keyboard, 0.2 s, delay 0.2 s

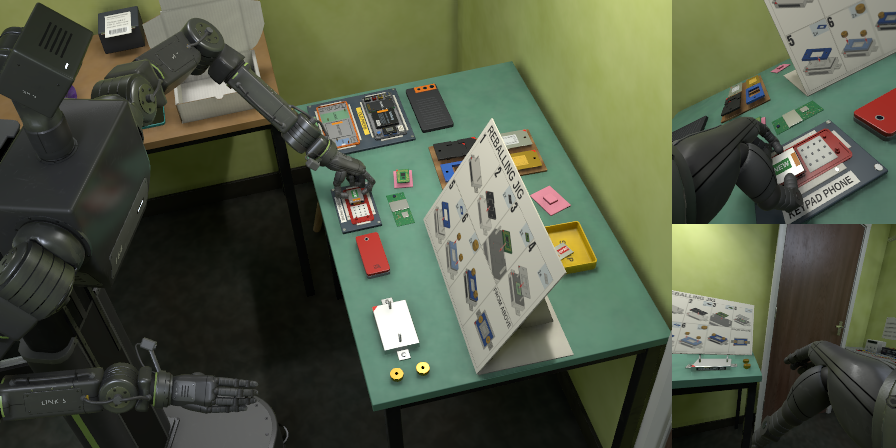R -320 1292 826, 59 70 41, 80 -43 -43, 81, tips 13 -10 103, 18 89 104, 3 90 105, -11 90 102, -24 88 86. L -97 1385 1373, 5 95 -32, -98 -1 -20, 18, tips 14 -18 91, 14 -59 92, 5 -38 52, -8 -35 47, -18 -35 43. Base. Camera 1404, -8 73 68, 99 10 0

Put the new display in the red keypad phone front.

L> f2 x15
